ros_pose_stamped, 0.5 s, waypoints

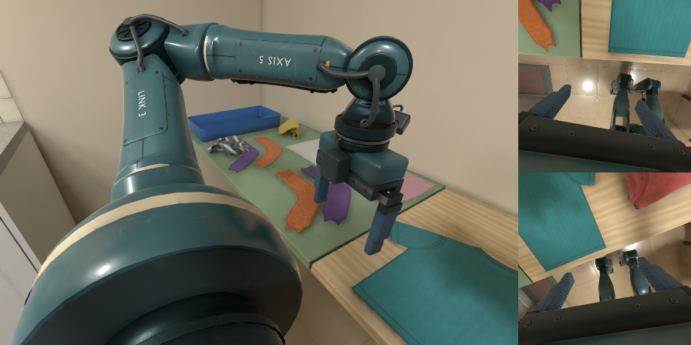R 414 41 212, 0 0 -100, 0 -100 0, 110. L 289 300 215, 0 0 -100, 0 -100 0, 110. Base. Head 68 30. Camera 63 83 457, 32 80 -50, 93 -37 0
right_pose: {position: {x: 0.4144, y: 0.0412, z: 0.2122}, orientation: {x: -1.000, y: 0.000, z: 0.000, w: 0.000}}
right_gripper: {position: 0.1100}
left_pose: {position: {x: 0.2885, y: 0.3001, z: 0.2154}, orientation: {x: -1.000, y: 0.000, z: 0.000, w: 0.001}}
left_gripper: {position: 0.1100}
base: {forward: 0.0000, left: 0.0000, turn_left: 0.000}
head: {pan: 1.187, tilt: 0.523}

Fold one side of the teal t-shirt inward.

right_pose: {position: {x: 0.4144, y: 0.0416, z: 0.2121}, orientation: {x: -1.000, y: 0.000, z: 0.000, w: 0.000}}
left_pose: {position: {x: 0.2886, y: 0.3004, z: 0.2152}, orientation: {x: -1.000, y: 0.000, z: 0.000, w: 0.000}}
base: {forward: 0.0669, left: 0.0781, turn_left: 0.105}
